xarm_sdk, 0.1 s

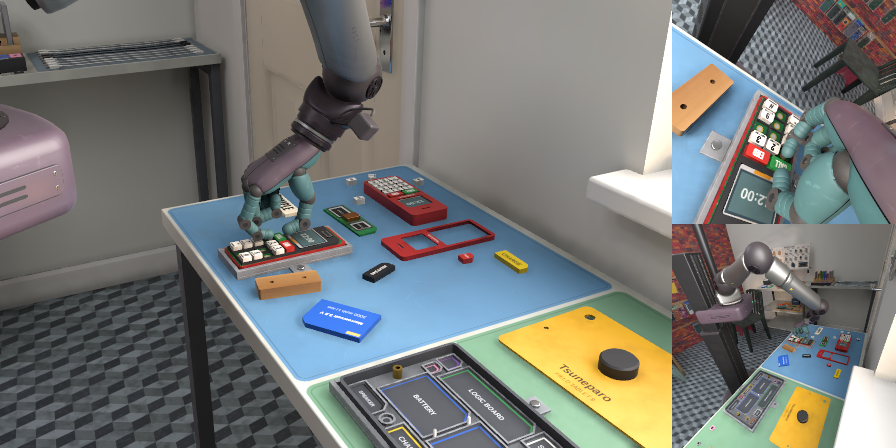R 445 -78 18, 0 0 -100, -83 56 0, 4, tips 18 33 106, 19 60 108, 6 44 66, -10 41 57, -22 41 52. Base. Camera -260 -647 450, 76 51 -41, 56 -83 0
arm.set_servo_cartesian([444.6, -78.4, 17.9, -180.0, 0.1, -123.9])
arm.set_gripper_position(36)
arm.move_thumb(17.7, 32.7, 106.0)
arm.move_index(18.6, 59.9, 108.0)
arm.move_middle(6.4, 43.8, 65.6)
arm.move_ring(-10.0, 40.7, 57.5)
arm.move_little(-22.1, 41.1, 52.4)
base.move(0.0, 0.0, 0.0)

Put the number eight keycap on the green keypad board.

arm.set_servo_cartesian([445.5, -78.7, 22.3, -180.0, 0.1, -123.9])
arm.set_gripper_position(31)
arm.move_thumb(17.7, 33.8, 106.0)
arm.move_index(18.7, 60.2, 108.0)
arm.move_middle(6.4, 43.8, 71.6)
arm.move_ring(-10.4, 40.6, 62.4)
arm.move_little(-21.1, 38.1, 56.4)
base.move(-0.2, -0.1, 0.0)
